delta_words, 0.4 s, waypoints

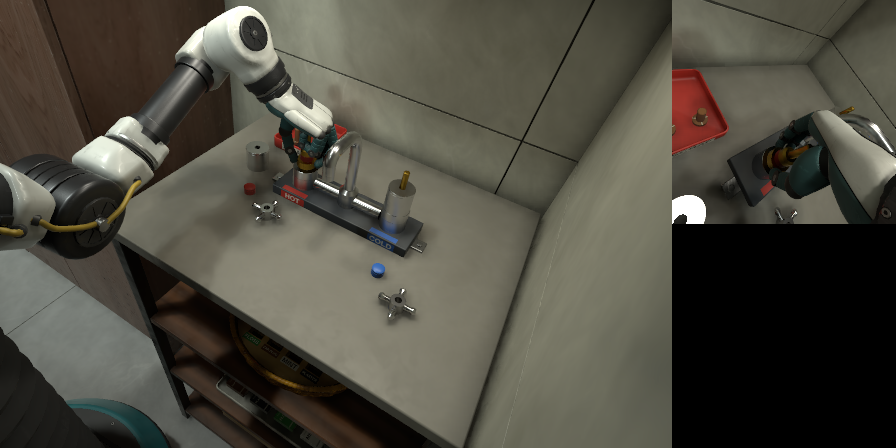R -5 422 589, 0 100 0, 100 0 0, 26, tips 15 26 124, 24 68 125, 6 68 125, -10 41 57, -22 41 52. Base. Camera 500, 8 70 71, 99 -11 0

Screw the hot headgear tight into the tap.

R near 1 ccw 10 open 8t500496500i500504500m501504500r500500501l500500501 B500500500
